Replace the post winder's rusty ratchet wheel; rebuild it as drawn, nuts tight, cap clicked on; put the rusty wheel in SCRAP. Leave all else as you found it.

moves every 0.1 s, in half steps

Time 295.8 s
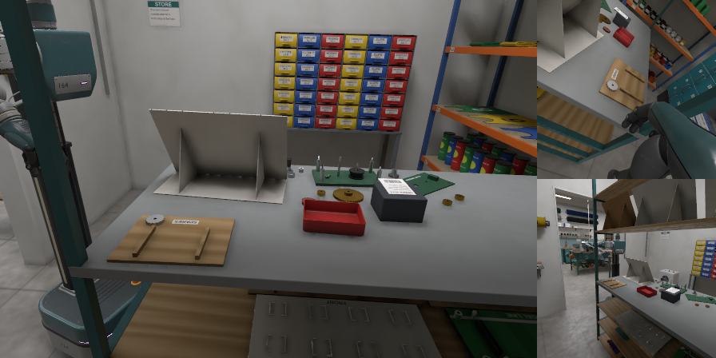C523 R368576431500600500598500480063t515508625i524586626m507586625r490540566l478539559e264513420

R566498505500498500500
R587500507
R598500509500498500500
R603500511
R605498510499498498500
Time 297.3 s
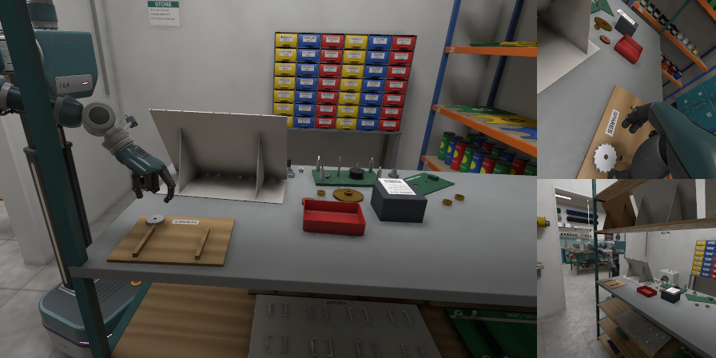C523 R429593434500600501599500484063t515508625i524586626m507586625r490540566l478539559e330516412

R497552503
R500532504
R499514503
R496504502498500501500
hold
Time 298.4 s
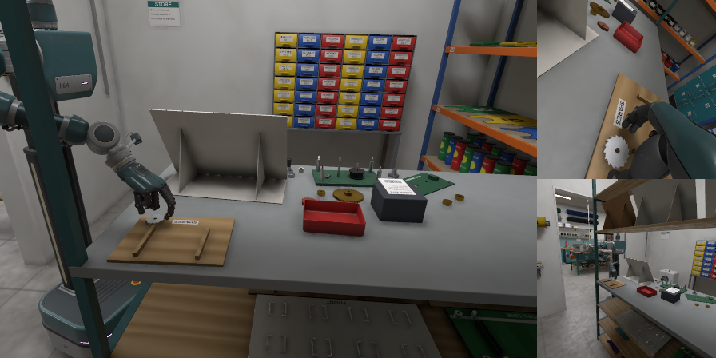C523 R429603433500600500597500476063t515508625i524586626m507586625r490540566l478539559e332522413

R498524501500510500500
R499518503
R499508503
hold
hold
Rt500505500i499496500m500495500
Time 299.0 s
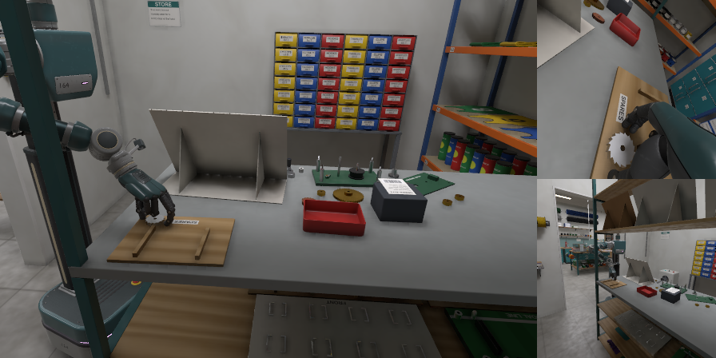C523 R429607433500600500596500472062t515508625i524586626m507585625r490540566l478539559e333524414

R498500501
hold
Rt500504500i500496500m500495500
Rt500504500i500496500m500495500
Rt500504500i500496500m500495500
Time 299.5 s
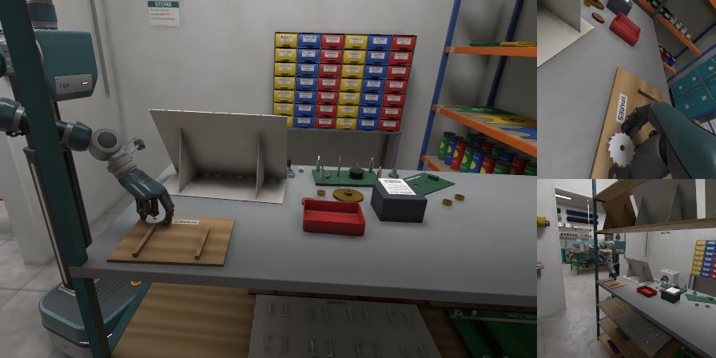C523 R429607433500600500596500472052t515512625i524581626m507578625r490540566l478539559e333524414

Rt500504500i500495500m500495500
Rt500505500i500494500m500495500
Rm500495500
Rt500505500i500494500m500495500
Rt500505500i500493500m500498500
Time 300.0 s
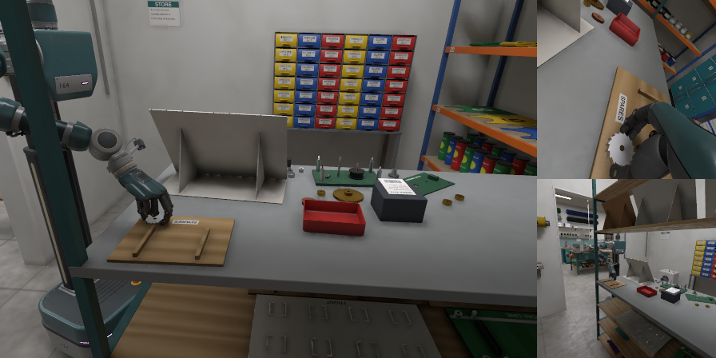C523 R429607433500600500596500472043t515515625i524575626m507572626r490540566l478539559e333524414

Rt500505500i500493500m500500499
Rt500501499i500492499
Rt500502500i500496499m500499500
R497500503t500507499i499494499m500496500r500500499
R497496503t501513498i499493498m500494499r500500497l501501498
R497490503t501515498i499492498m500494498l501501497
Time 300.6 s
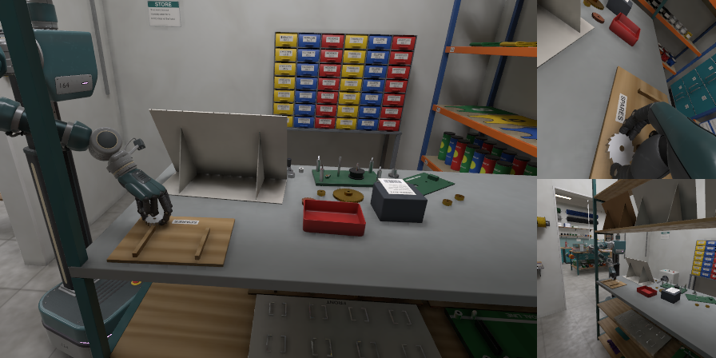C523 R429607433500600500596500472039t515517624i524571626m507571625r490540564l479539558e333524414

R499484503i499492498r500500497
R500476504r500500497l501501498
R500470504l501501498
R500466504r500500497l500500498
R499466503l500500498
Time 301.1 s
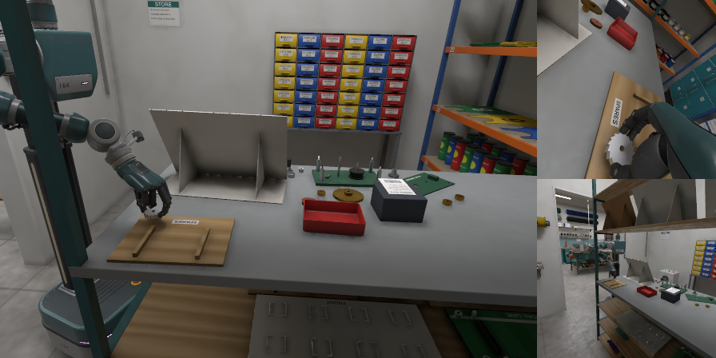C523 R429600433500600500596500472039t515517625i524571626m507570625r490540560l479540555e332521413

R499466503r500501497l500500498
R499474503
R501482502r500501498l500501498e499486498
hold
hold
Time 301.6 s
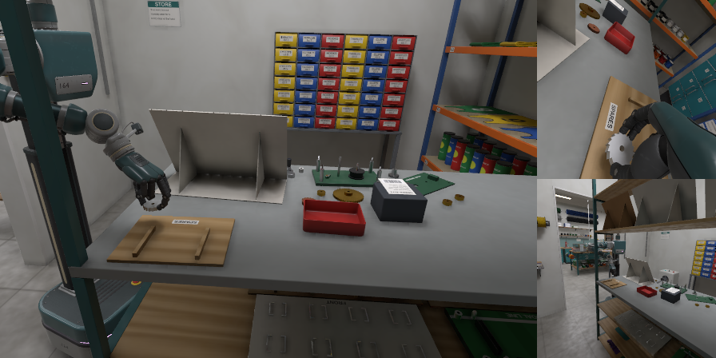C523 R429596433500600500596500472039t515517625i524571626m507570625r490541557l478541552e331518412

R497498503r500501499l500501499
hold
hold
R499492503
R499484503
R499472503
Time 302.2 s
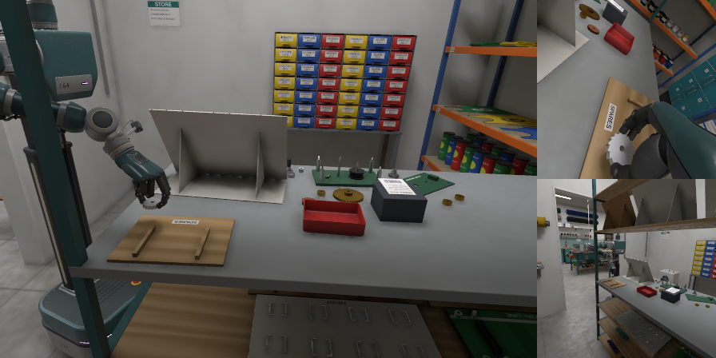C523 R429594433500600500596500472039t515517625i524571626m507570625r490542556l478542551e331517412

R499460503
R497446503
R493434503
R472432502
R447438500500502500500
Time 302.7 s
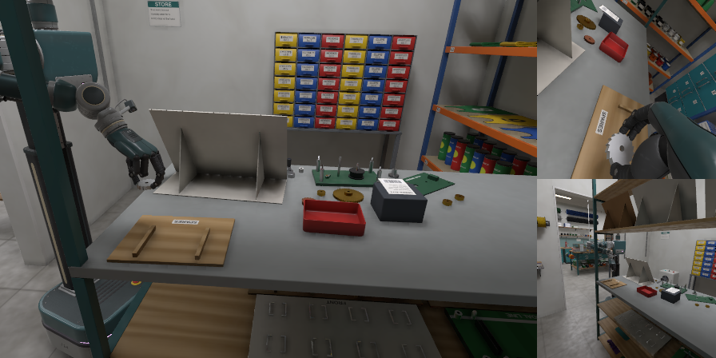C523 R425579433500600500596500472039t515517625i524571626m507570625r490542556l478542551e326512411

R420462498
R403484498
R394498497500502500500
R394500497
R394500499501502502500
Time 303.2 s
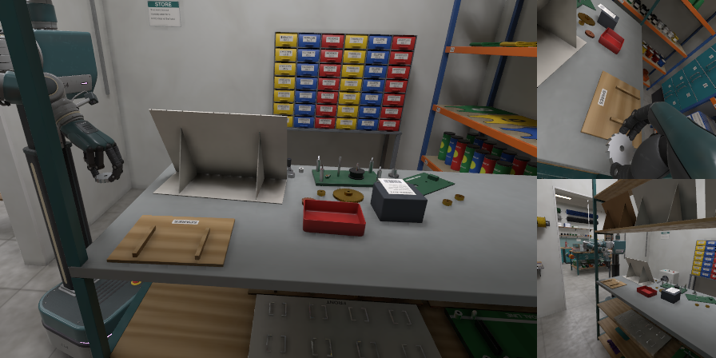C523 R399576431501600500595499470039t515517625i524571626m507570625r490542556l478542551e302511408

R396500498
R398500498
R403500498500502500500
R411500498
R425500499
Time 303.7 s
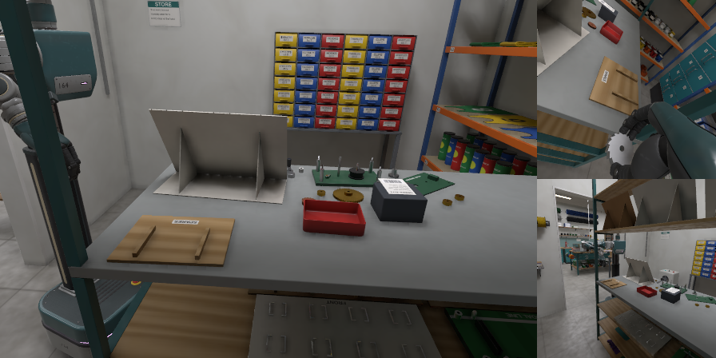C523 R374576430501600500595499469039t515517625i524571626m507570625r490542556l478542551e274512415

R441498500
R454498501t502514498m499494498r499501499e446504531
R468500501e462504523
R481500502e474502516
R492498501e491502509
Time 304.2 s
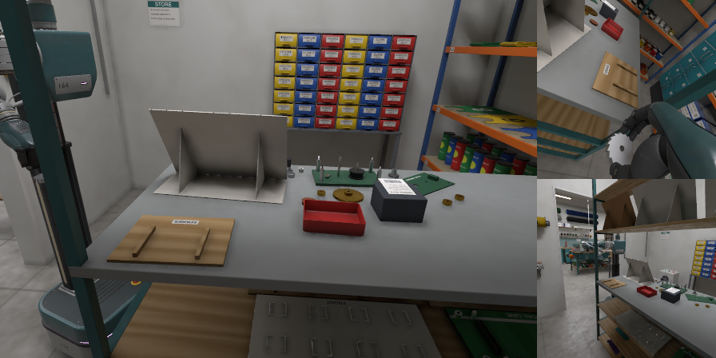C523 R365576430501600500595499469039t516517625i524571626m506570625r489543556l478542551e261512421

hold
hold
hold
hold
B498504497
B495512492
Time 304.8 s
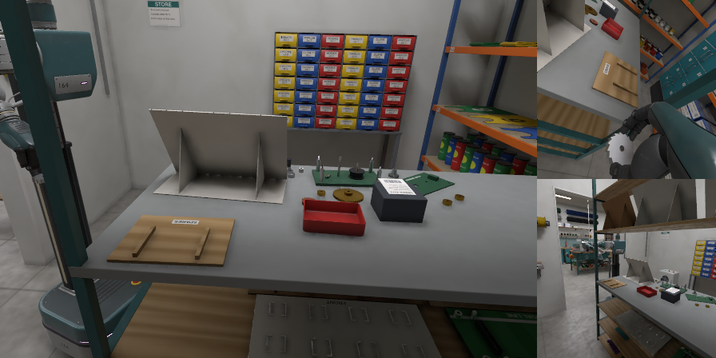C523 R365576430501600500595499468039t516517625i524571626m506570625r489543556l478542551e261512422

B491522486
R498496510 B487531480
B484539475
B481546471
Rt500514498 B479552467
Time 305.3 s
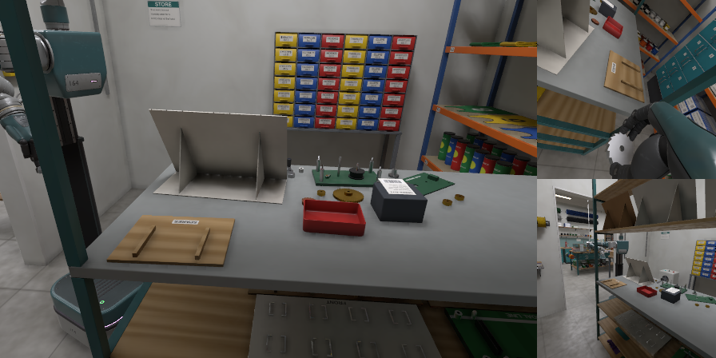C523 R356576446501600500592499461039t516517625i524571626m506570625r489543556l478542551e253512444

B477557463
B476561460
B475564458
B474567457
B474568456
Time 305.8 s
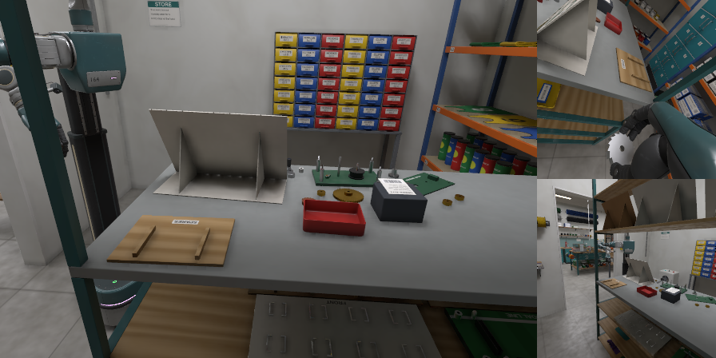C523 R345576476501600500585499447039t515517625i524571626m506570625r489543556l478542551e243512487

B474567457
B475565458
B476562460
B477558462
B479552466
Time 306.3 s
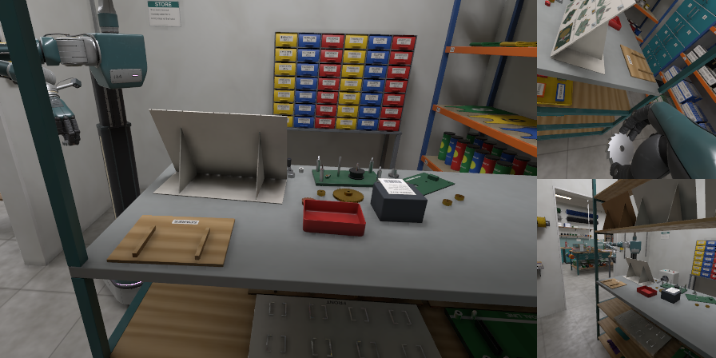C523 R339576506501600500576499435039t515517625i524571626m506570625r489543556l478542551e239512534

B482546470
B484539475
B487531480
B490522485
B494513491
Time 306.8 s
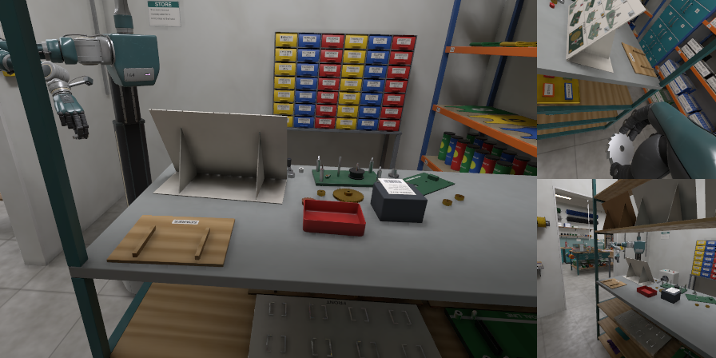C523 R337576523501600500571499430039t515517625i524571626m506570625r489543556l478542551e240512561

B498506496
B502505498
B505511494
B507520489
B510528485
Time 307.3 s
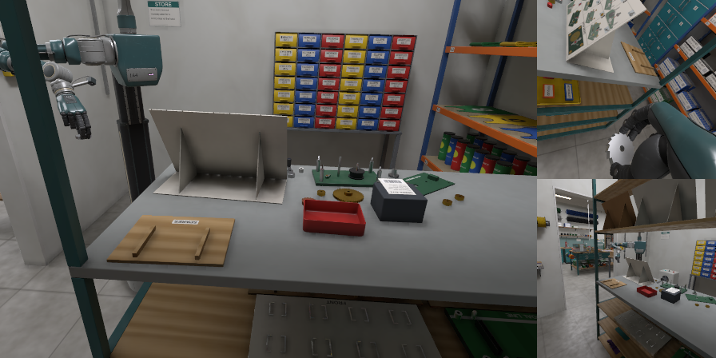C523 R340576525501600500569499428039t515517625i524571626m506570625r489543556l478542551e243512565

B513536481
B516542478
B519548474
B521553471
Rt500513498m501494499 B523558468
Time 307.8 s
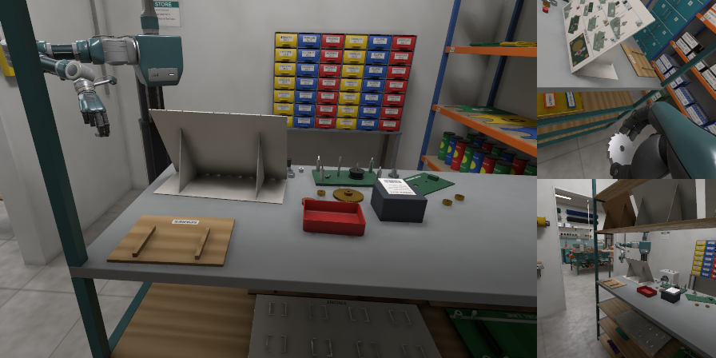C523 R354576532501600500562499422039t515517625i524571626m506570625r489543556l478542551e260512580

B524561467
B526564465
B527567463
B528569462
B528569463
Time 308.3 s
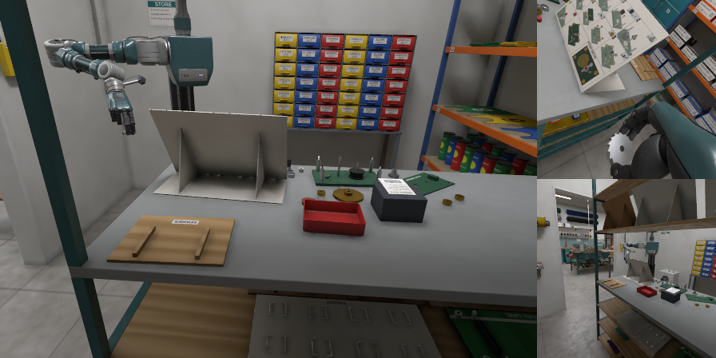C523 R375576541501600499552499414039t514517624i524571626m507570625r489543556l478542551e288512601

B527568463
B527566464
B526564465
B525561467
B523557469
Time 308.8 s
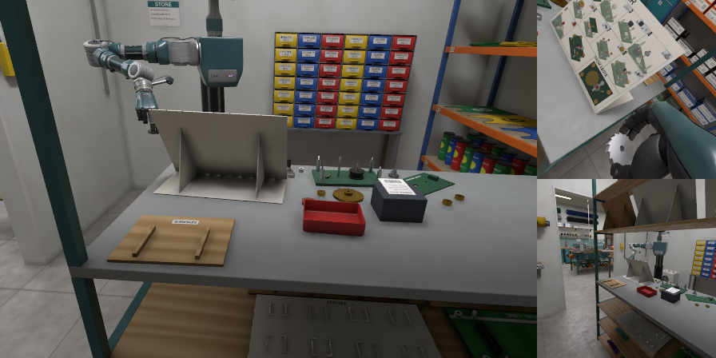C523 R397576546501600499540499409039t514517624i524571626m507570625r489543556l478542551e318512617

B521552471
B518546474
B515540478
R501498502500502500500 B512533482
B510526486
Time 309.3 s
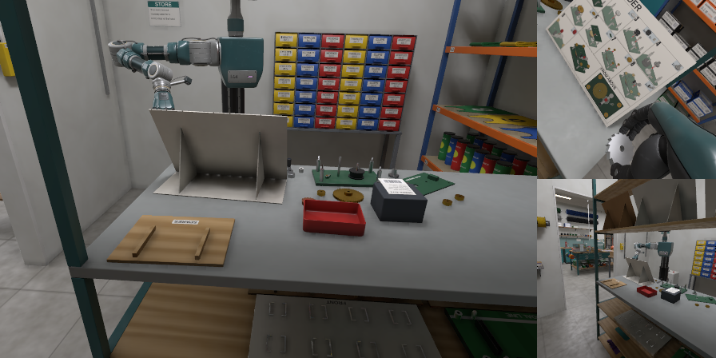C523 R411576548501600500532499405039t514517624i524571626m507570625r489543556l478542551e340512626

R501498502 B507519490
Rt502514498m500494497 B504511494
B502505497
B501505499
B502510499
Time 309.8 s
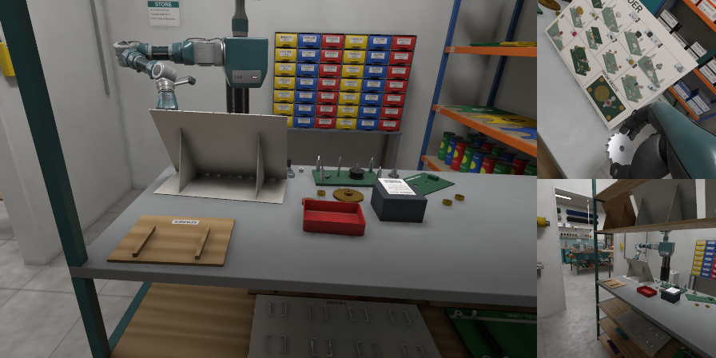C523 R413576549501600500530499405039t515517625i524571626m507570624r489543556l478542551e346512628

B504518498
B507526496
B509533495
B510539495
B511544494
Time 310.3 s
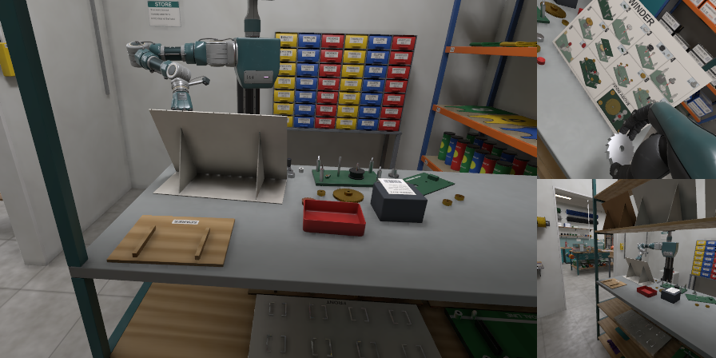C523 R429576549501600499529499404039t515517625i524571626m507570624r489543556l478542551e359512628

B513549493
B514554492
B515558492
B516562491
B517566491
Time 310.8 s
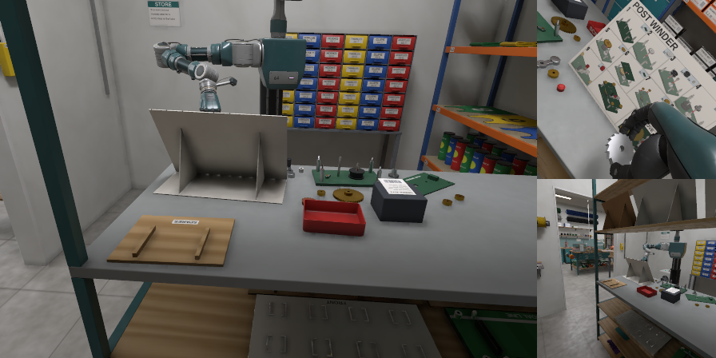C523 R456576549501600499526499403039t515517625i524571626m507570624r489543556l478542551e388512630

B518569490
B518571490
B519572490
B519573490
B519573489
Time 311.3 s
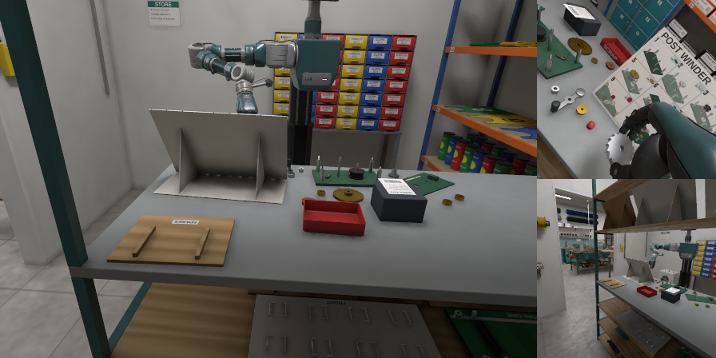C523 R491576547501600499522499403039t515517625i524571626m507570624r489543556l478542551e426512631

B519573489
B519571490
B518570490
B517567490
B517565491
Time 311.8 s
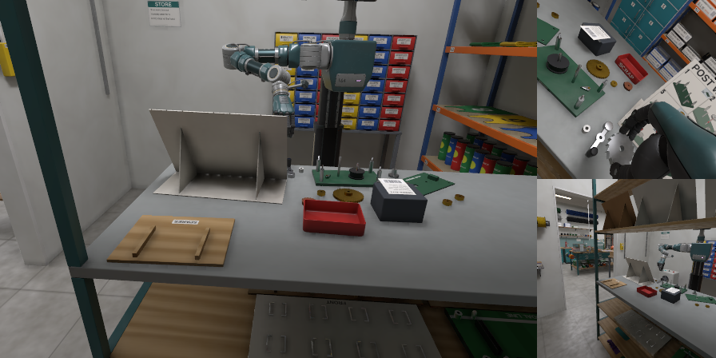C523 R525576544500600499519499402039t515517625i524571626m507570624r489543556l478542551e463512631

B516561492
B515557492
B513552492
B512547493
B511542494
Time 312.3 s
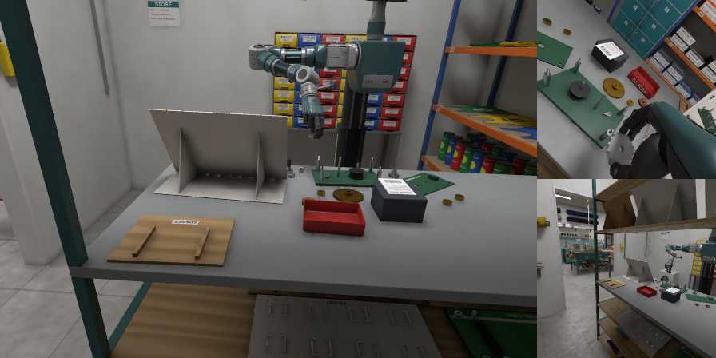C523 R550576541500600499516499401039t515517625i524571626m507570624r489543556l478542551e492512630

B509536495
B507529496
B506522497
B504516498
B502510499
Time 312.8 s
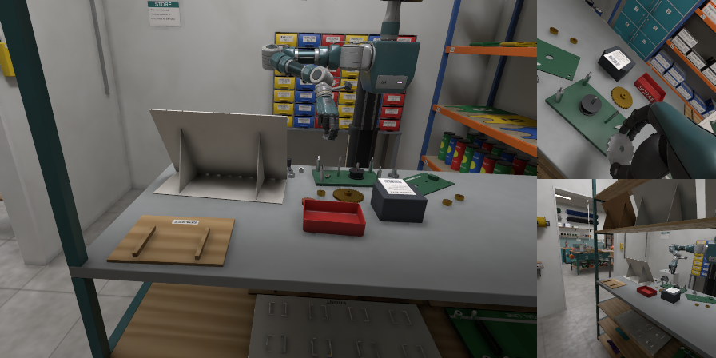C523 R562576540500600500515499401039t515517625i524571626m507570624r489543556l478542551e507512629

hold
hold
hold
hold
hold
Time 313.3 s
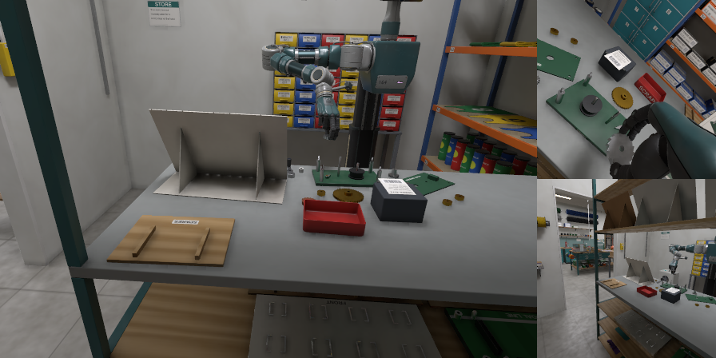C523 R562576540501600499515499401039t515517625i524571626m507570624r489543556l478542551e508512629

R506498494
R507498486500502500500
R509498472500506500500
R514498459500508500500
R519498441500510500500
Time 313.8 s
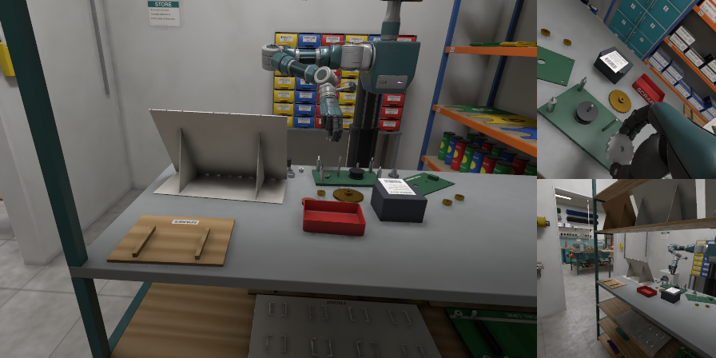C523 R564576533501600500511500401039t515517625i524571626m507570624r489543556l478542551e507512621

R524498427500512500500
R524504423500514502500
R524512429498514502500
R516526455498508500500
R507536482
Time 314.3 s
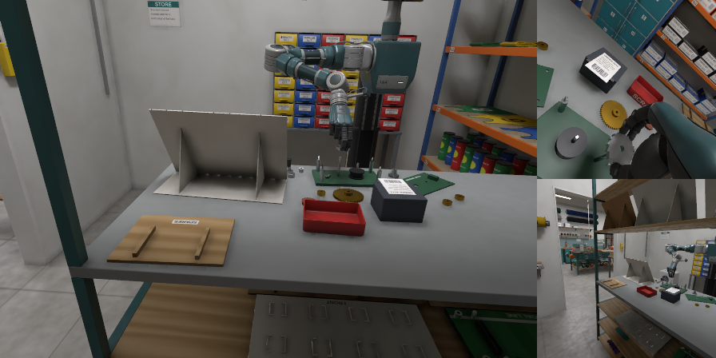C523 R569580516500600500501500400039t515517625i524571626m507570624r489543556l478542551e510512599

R502532500
R502520504
hold
R502502502
hold
hold
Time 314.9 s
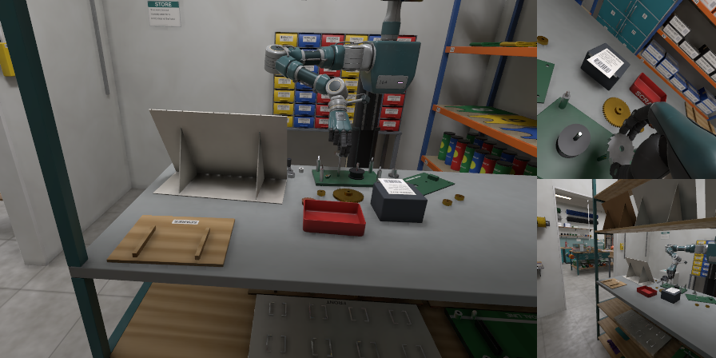C523 R569585516501600499501499400039t515517625i524571626m507570624r489543556l478542551e511513597

R500502502500500498500
R500506502500500496500
R500510502
R500512502502500498500
R502510502
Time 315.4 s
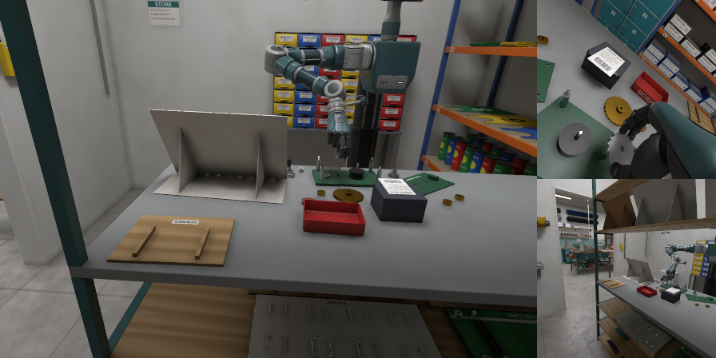C523 R569587516503600500501500400039t515517625i524571626m507570624r489543556l478542551e511513597

R502508502
hold
hold
hold
R504506502
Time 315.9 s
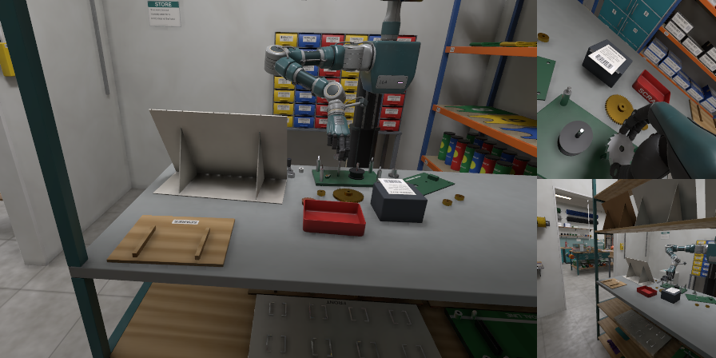C523 R569588516503600501501500400039t515516625i524571625m507570624r489543556l478542551e511513597

R504516502
R504530502
R504540502e505506486
R504546502e505504484
R502544500
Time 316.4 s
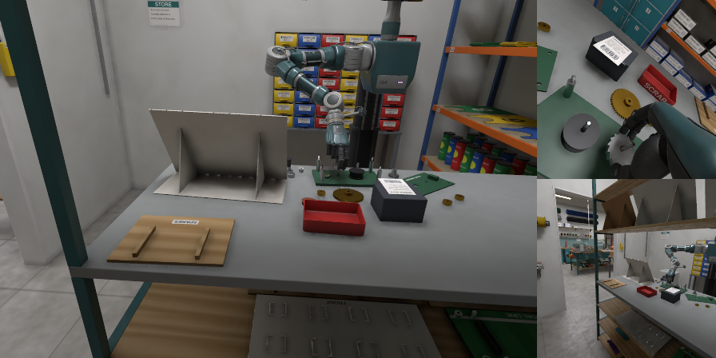C523 R569598516503600501501501400039t515516625i524571625m507570624r489543556l478542551e512515594

R502542500
R504538502
R504530502
R502518500t502511498i499495499m499496499
R502508502t501504500i500499500m500499500
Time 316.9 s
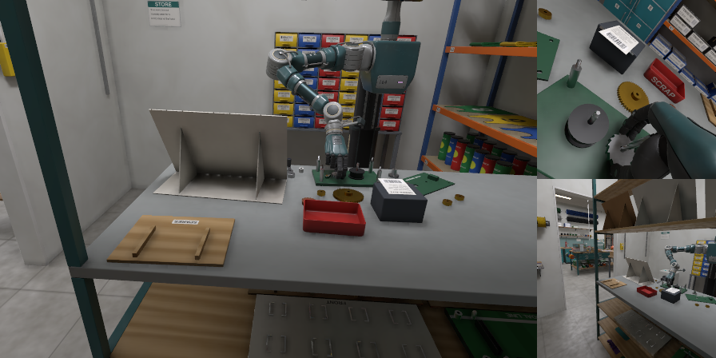C523 R569606516503600500501500400039t514516624i524570625m506570624r489543556l478542551e513518591

Rt501500500i500501500m500501500
R502500502t500499500i500502500m501502500
Rt501498500i500502500m500502500
Rt501498500i500503500m500502500
Rt501495500i500508500m500507500r500499501l500499501
Rt501490500i500516500m500512501r500499502l500500503
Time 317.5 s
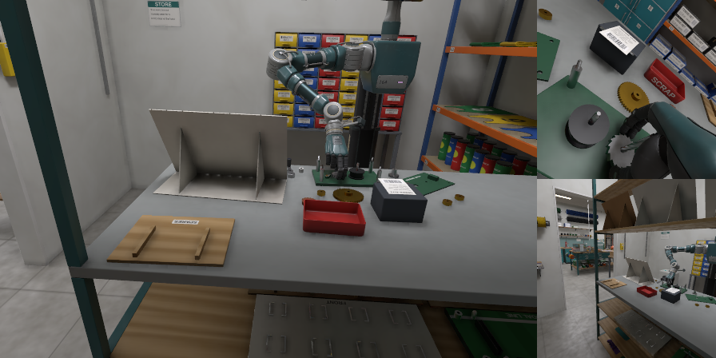C523 R569606516503600500501500400050t515511624i524576625m507576625r490542556l478542552e513518591

Rt501490500i500516500r500498506l500499504
Rt501494500i500513499m499507501r500499504l501498506
Rt500502500i500502500m499506501r501497504
Rt500504500i500496500r501498503l501500502
Rm500505500r500499503l501500502
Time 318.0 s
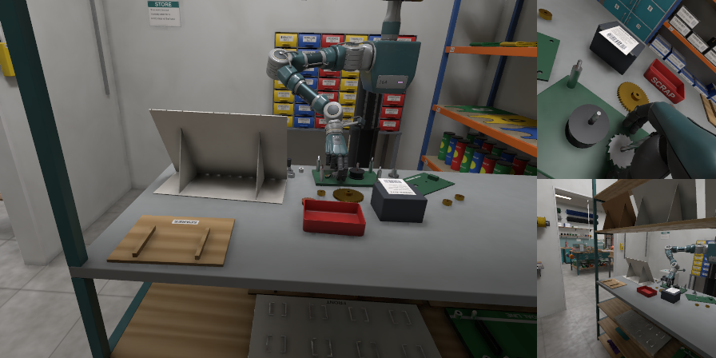C523 R569606516503600500501500400064t515507625i524587625m506584625r490539563l478540558e513518591

Rt500502500r500500502
hold
Rr500501501l500499501
R502492502m500502501r500501501
R502482502
R502464500m500499500r500500501
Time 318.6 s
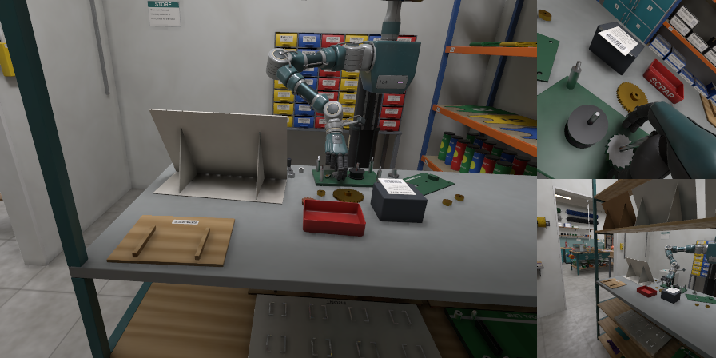C523 R569604516503600500501500400064t515508625i524586625m506588626r490540565l479539560e513517591

R502448502m500497500r500500501
R504432502
R502424502
R504428502
R504440502
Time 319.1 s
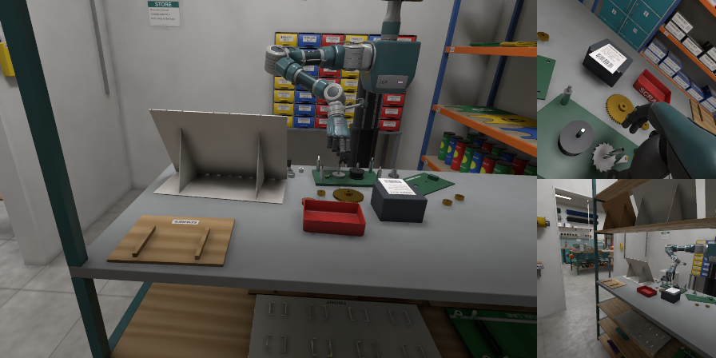C523 R569588516503600500501500400063t515508625i524586625m506585626r490540566l479539560e511513597

R502458502
R500472502t500502500i500497500m500497500
R492486508t500508500i500491500m500491500
R483496513t500511500i500488500m500488500
R463500526t500511500i500493500m500495500
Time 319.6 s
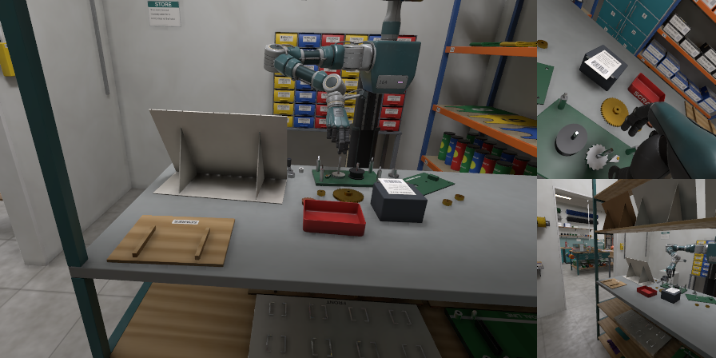C523 R567581517503600500501500400048t515514625i524578625m506577626r490540566l479539560e510512601

R442500537498498502500t500503500i500495500m500495500
R423498546t500503500i500497500
R415500552500498502500i500498500
R411506553500498504500t500507499i499496500m500496499r500501498l500501498e499504602
R415516552500496504500t500501500i500499500m500499500r500501500l501500500e505504592
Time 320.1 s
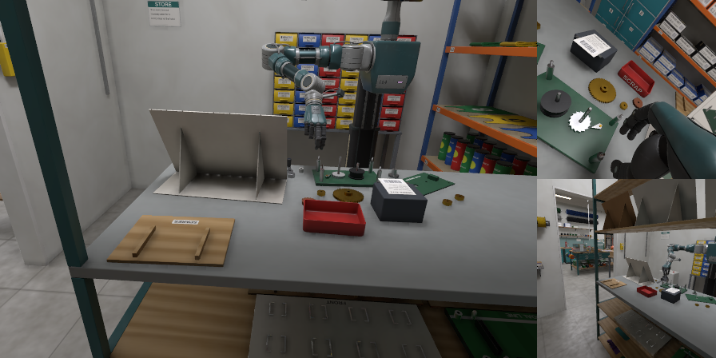C523 R547582528501600500503500400036t515521624i524572625m506572625r490540566l479539559e507512624

R436540541e505504558
R461564526i500502500r500500501l500500501
R483578513i500501500m500501500
R496572504
R502554500
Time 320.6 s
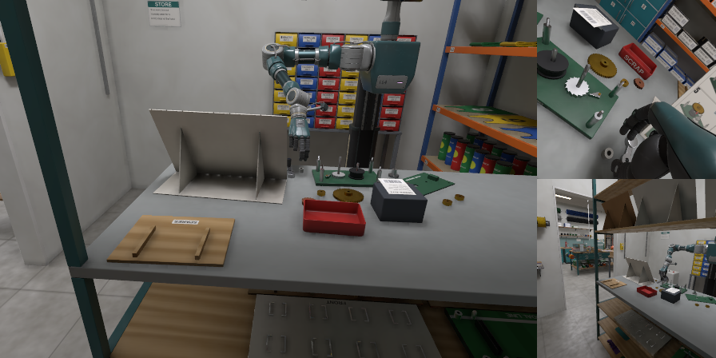C523 R537597534500600500504500400036t515521625i524572625m506572625r490541566l479539560e508512628

R504534500
R504516502
hold
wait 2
R502498502
hold
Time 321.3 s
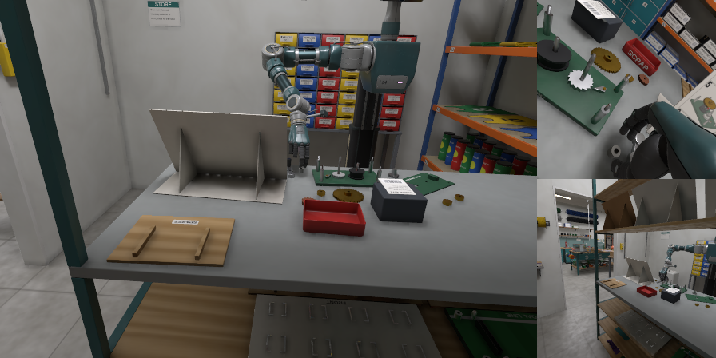C523 R537602534500600500504500400036t515521625i524572625m506572625r490541566l478539560e508512625

R502498502
hold
R502498500
hold
R502498502
R502500502
R502506502
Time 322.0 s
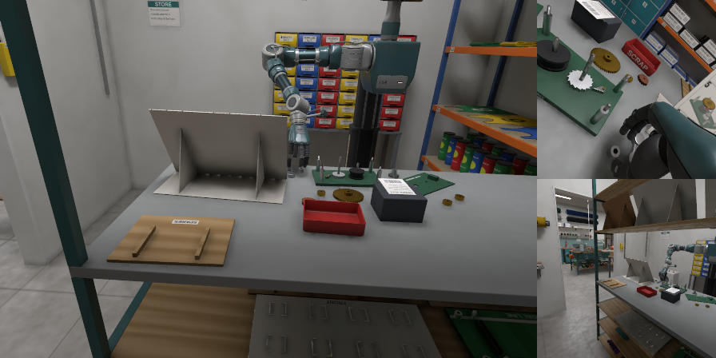C523 R537602534500600500504500400036t515521625i524572625m506572625r490541566l478539560e508512625

R502514502
R502522502
R504528500t500504500i500497500m500497500
R504526500t500506500i500495500m500495500
R502518502i500495500m500495500
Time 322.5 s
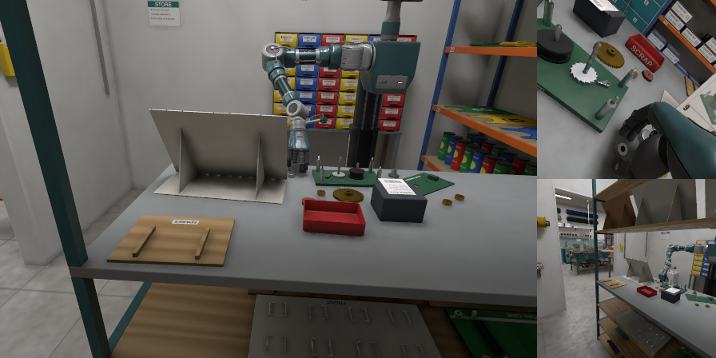C523 R537608534500600500504500400029t515525625i524569625m506569625r490541566l478539560e507513621

R502508502t500505500i500495500m500495500
Rt500505500i500495500m500495500
Rt500505500i500495500m500495500
Rt499505500i500495500m500495500
Rt499505500i500495500m500495500
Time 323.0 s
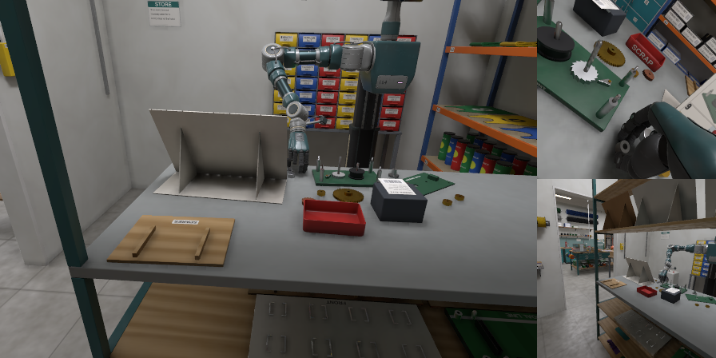C523 R537609534500600500504500400014t515532625i524561625m506561626r490541566l478539560e507513620

Rt500505500i500495500m500495500
Rt500500499i500495500m500499500
Rt500500499m500500499
Rt500508498i499498499m500496498
Rt501514496i499497498m500494497r500500497l500500497
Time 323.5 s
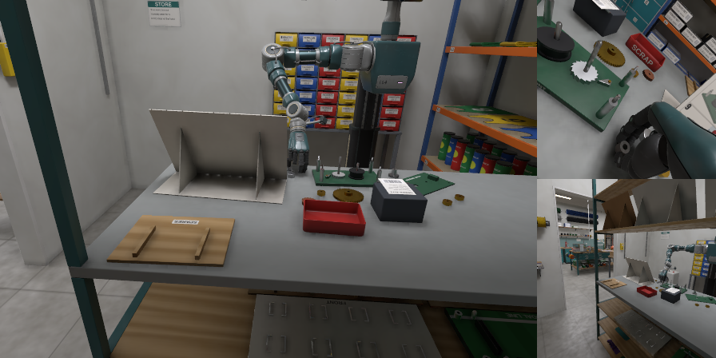C523 R537609534500600500504500400010t515533624i524558626m506560625r490541566l478539560e507513620

R502500502t501512497m500495498l501500497
Ri499496498m500494498
Rt501510497i499495498r500500497l501501498
Rl501500498
R502492502r499500497l500500498
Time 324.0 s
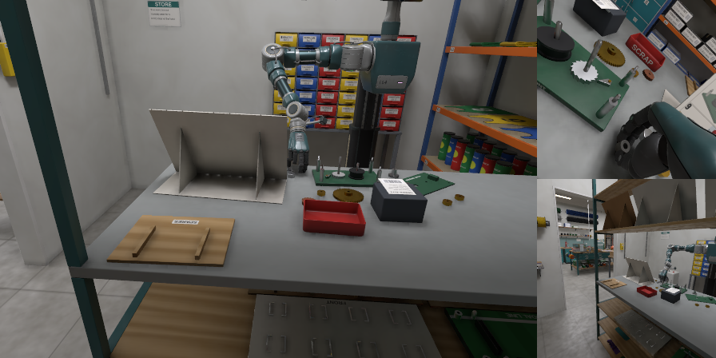C523 R537609534500600500504500400009t515534624i524558625m506559626r491541561l479540555e507513620

R502482502r499500497l500500498
R502466502
R502448502r500501497l500501498
R504434502e504500542
R506430502
